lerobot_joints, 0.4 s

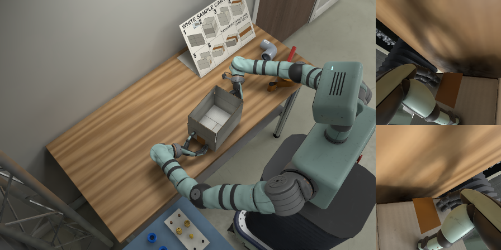R joints 52 33 -45 48 164 -121 172, 483 -115 75, -1 100 -1, -81 -1 -59, 66, tips 13 0 104, 18 79 105, 4 79 105. L joints 52 34 -45 49 164 -119 171, 484 115 76, 0 -100 -1, 81 0 59, 67, tips 13 1 105, 18 -79 105, 3 -79 105. Torso joints 261. Base. Camera 63 651 1419, 33 -37 -87, -78 -62 -4
{"right_j1.pos": 51.9, "right_j2.pos": 33.2, "right_j3.pos": -45.3, "right_j4.pos": 48.4, "right_j5.pos": 164.2, "right_j6.pos": -120.5, "right_j7.pos": 171.7, "right_grip.pos": 82, "right_thumb_x.pos": 12.7, "right_thumb_y.pos": -0.2, "right_thumb_z.pos": 104.3, "right_index_x.pos": 18.1, "right_index_y.pos": 79.0, "right_index_z.pos": 104.9, "right_middle_x.pos": 3.6, "right_middle_y.pos": 78.7, "right_middle_z.pos": 104.9, "left_j1.pos": 51.6, "left_j2.pos": 33.7, "left_j3.pos": -45.4, "left_j4.pos": 49.1, "left_j5.pos": 164.2, "left_j6.pos": -119.5, "left_j7.pos": 171.5, "left_grip.pos": 83, "left_thumb_x.pos": 12.7, "left_thumb_y.pos": 0.6, "left_thumb_z.pos": 104.7, "left_index_x.pos": 17.7, "left_index_y.pos": -78.8, "left_index_z.pos": 105.0, "left_middle_x.pos": 3.1, "left_middle_y.pos": -78.6, "left_middle_z.pos": 104.9, "t1.pos": 260.7, "forward.pos": 0.0, "left.pos": 0.0, "turn_left.pos": 0.0}

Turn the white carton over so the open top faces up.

{"right_j1.pos": 51.6, "right_j2.pos": 32.9, "right_j3.pos": -44.8, "right_j4.pos": 49.1, "right_j5.pos": 163.6, "right_j6.pos": -118.9, "right_j7.pos": 171.5, "right_grip.pos": 79, "right_thumb_x.pos": 12.7, "right_thumb_y.pos": 0.9, "right_thumb_z.pos": 105.3, "right_index_x.pos": 18.3, "right_index_y.pos": 78.4, "right_index_z.pos": 104.7, "right_middle_x.pos": 3.6, "right_middle_y.pos": 75.5, "right_middle_z.pos": 106.6, "left_j1.pos": 51.4, "left_j2.pos": 33.4, "left_j3.pos": -45.2, "left_j4.pos": 49.8, "left_j5.pos": 163.6, "left_j6.pos": -118.2, "left_j7.pos": 171.3, "left_grip.pos": 81, "left_thumb_x.pos": 11.8, "left_thumb_y.pos": -0.8, "left_thumb_z.pos": 105.0, "left_index_x.pos": 17.7, "left_index_y.pos": -78.9, "left_index_z.pos": 105.0, "left_middle_x.pos": 3.5, "left_middle_y.pos": -80.1, "left_middle_z.pos": 106.2, "t1.pos": 260.7, "forward.pos": 4.3, "left.pos": -12.4, "turn_left.pos": 0.3}
